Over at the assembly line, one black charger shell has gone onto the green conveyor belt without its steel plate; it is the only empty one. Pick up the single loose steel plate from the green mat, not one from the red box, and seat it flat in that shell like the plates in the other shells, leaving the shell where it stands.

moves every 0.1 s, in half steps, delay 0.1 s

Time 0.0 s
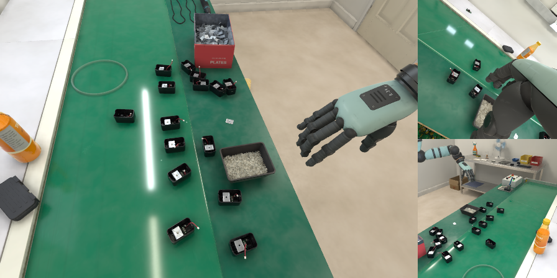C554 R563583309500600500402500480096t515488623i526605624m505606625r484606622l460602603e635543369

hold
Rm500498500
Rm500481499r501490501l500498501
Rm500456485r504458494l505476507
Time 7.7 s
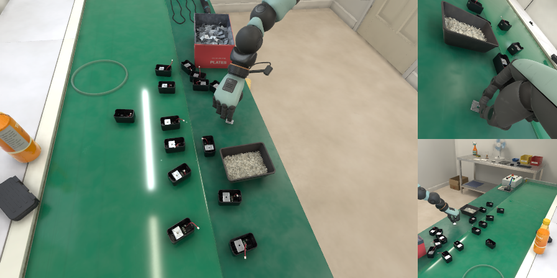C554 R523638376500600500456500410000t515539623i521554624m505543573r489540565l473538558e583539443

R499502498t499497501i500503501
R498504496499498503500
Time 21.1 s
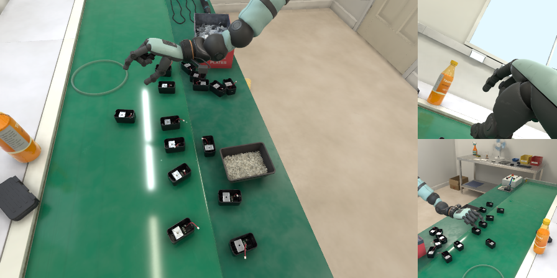C554 R454603384428561469436423498037t515511625i524582625m505544574r489540566l473538560e564543432

done
